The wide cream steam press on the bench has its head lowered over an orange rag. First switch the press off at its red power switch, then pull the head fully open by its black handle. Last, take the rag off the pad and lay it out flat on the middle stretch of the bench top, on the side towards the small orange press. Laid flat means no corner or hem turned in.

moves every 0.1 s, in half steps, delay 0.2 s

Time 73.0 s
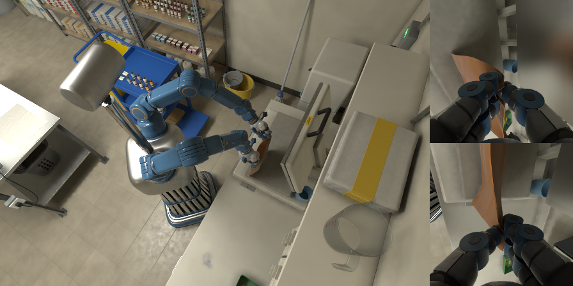C563 R526786358534592481580461454000t500495616i517509620m483510620e465683332 L547787397559567456555426460000t500506616i516492619m483492620e456699424

R481498396 L477500398497510499500
R480500394501502504500 L479498397497510497500e493504453
R479500397502500506500 L479498397499510496500
R479500397502500506500 L477500398499510498500
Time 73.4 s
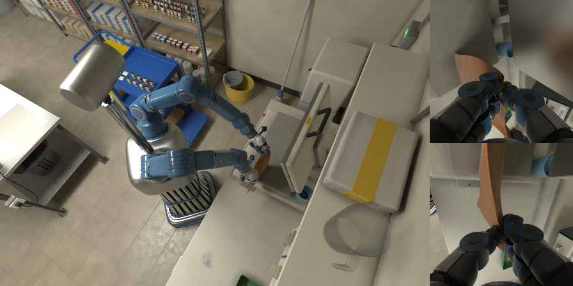C563 R522786332530594482581465453000t500495616i517509620m483510620e457680321 L543787371557566451550425457000t500506616i516492619m483492620e455700415

R479504397503500503500 L478504399499508498500
R478508401503500503500 L477508402497508499500
R477512404 L476512406497508499500
R477516408501500502500 L475516409499508498500
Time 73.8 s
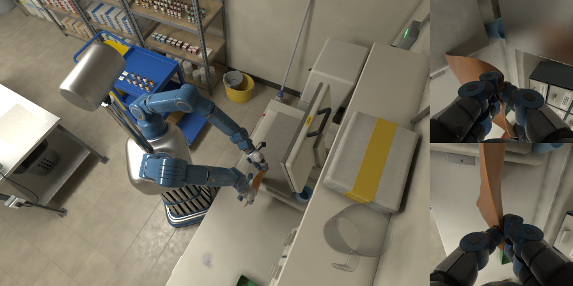C563 R518787312528595485582468453000t500495615i517509620m483510620e450679313 L538788352555565447547424455000t500506616i516492619m483492620e454703404

R476520411 L476518411500506500500e491528448
R476522413 L475520415500504500500
R476524417 L474524418502504499500
R475526420 L475526420503504501500
